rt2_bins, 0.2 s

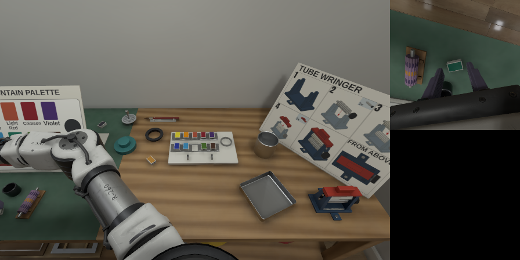R 485 604 41, 0 0 -100, -46 89 0, 46. Base. Head 0 45. Camera 251 0 598, 71 0 -71, 0 -100 0

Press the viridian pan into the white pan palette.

0 129 128 118 128 128 130 149 128 128 128 128 128
